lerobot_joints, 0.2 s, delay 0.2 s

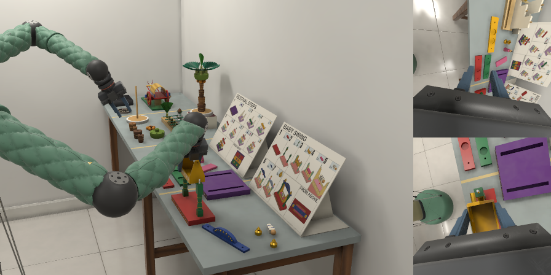R joints 60 45 -65 99 -95 77 -40, 806 -171 158, 2 41 -91, 100 -6 0, 55. L joints 105 60 -113 131 -118 68 -24, 677 241 273, 47 -3 -88, 86 -21 47, 38. Torso joints 751. Base. Camera 209 -1742 867, 37 87 -33, 92 -39 0
{"right_j1.pos": 60.4, "right_j2.pos": 45.0, "right_j3.pos": -64.6, "right_j4.pos": 98.6, "right_j5.pos": -95.1, "right_j6.pos": 77.2, "right_j7.pos": -39.8, "right_grip.pos": 50, "left_j1.pos": 105.3, "left_j2.pos": 59.8, "left_j3.pos": -112.6, "left_j4.pos": 131.1, "left_j5.pos": -118.5, "left_j6.pos": 68.0, "left_j7.pos": -24.2, "left_grip.pos": 35, "t1.pos": 750.7, "forward.pos": 0.0, "left.pos": 0.0, "turn_left.pos": 0.0}

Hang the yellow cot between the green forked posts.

{"right_j1.pos": 58.8, "right_j2.pos": 44.6, "right_j3.pos": -65.4, "right_j4.pos": 97.5, "right_j5.pos": -96.5, "right_j6.pos": 75.4, "right_j7.pos": -40.7, "right_grip.pos": 41, "left_j1.pos": 105.3, "left_j2.pos": 59.8, "left_j3.pos": -112.6, "left_j4.pos": 131.1, "left_j5.pos": -118.5, "left_j6.pos": 68.0, "left_j7.pos": -24.2, "left_grip.pos": 35, "t1.pos": 750.7, "forward.pos": 0.0, "left.pos": 0.0, "turn_left.pos": 0.0}
